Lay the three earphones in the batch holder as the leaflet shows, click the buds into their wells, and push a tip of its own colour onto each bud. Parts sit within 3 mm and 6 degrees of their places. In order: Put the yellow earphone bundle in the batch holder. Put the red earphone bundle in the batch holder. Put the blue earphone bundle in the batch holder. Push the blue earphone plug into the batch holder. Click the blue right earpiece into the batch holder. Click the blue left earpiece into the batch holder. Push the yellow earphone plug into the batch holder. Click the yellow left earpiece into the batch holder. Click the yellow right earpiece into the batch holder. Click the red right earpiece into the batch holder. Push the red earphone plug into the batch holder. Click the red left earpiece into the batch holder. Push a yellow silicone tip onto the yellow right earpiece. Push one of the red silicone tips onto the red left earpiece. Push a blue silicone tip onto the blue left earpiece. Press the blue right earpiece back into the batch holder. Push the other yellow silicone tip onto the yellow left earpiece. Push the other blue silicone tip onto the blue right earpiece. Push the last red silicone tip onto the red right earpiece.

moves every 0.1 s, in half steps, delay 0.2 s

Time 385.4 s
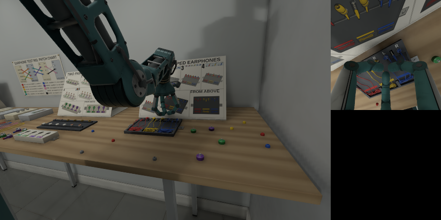C517 R494553403500600500521500402012t500486637i512507637m488507636e476507325

hold
hold
hold
hold
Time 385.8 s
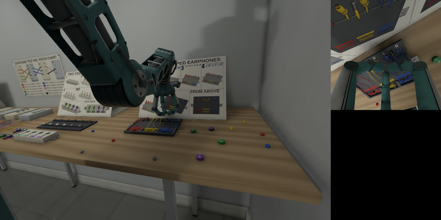C517 R494553403500600500521500402012t500486637i512507637m488507636e476507325

hold
hold
hold
hold
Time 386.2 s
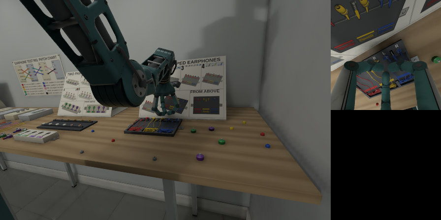C517 R494553403500600500521500402012t500486637i512507637m488507636e476507325

Rt500496500i503502500m497502501
R500502500
Rm497502500
hold
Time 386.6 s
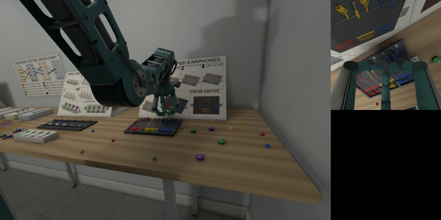C517 R494553403500600500521500402015t500484637i513508637m487508637e476507325

hold
hold
hold
hold
